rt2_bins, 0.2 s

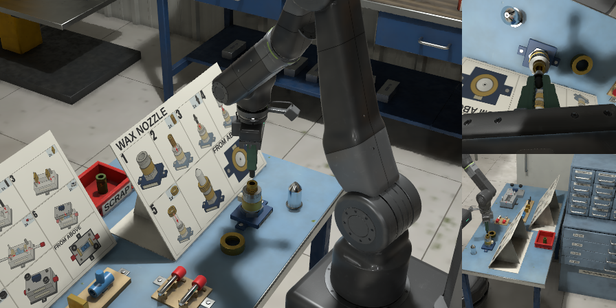R 426 -93 159, 0 0 -100, -54 84 0, 11. Base. Camera -357 892 1083, 53 -62 -58, -76 -65 -1

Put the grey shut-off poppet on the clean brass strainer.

0 128 128 118 128 128 128 255 128 128 128
